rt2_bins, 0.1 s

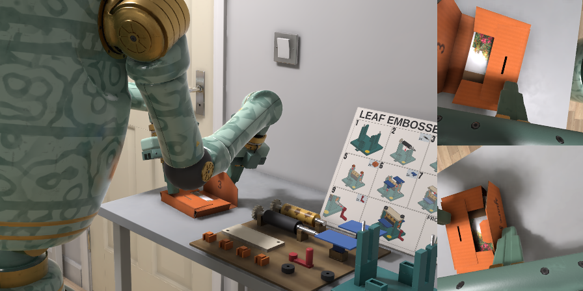R 518 -184 36, 2 38 -92, 87 -46 -17, 0. L 439 -82 37, -21 -28 -94, -89 44 7, 0. Camera -857 -823 558, 87 42 -27, 44 -90 1

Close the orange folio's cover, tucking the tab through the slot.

0 125 130 130 124 122 129 255 128 128 128 128 128 128 255
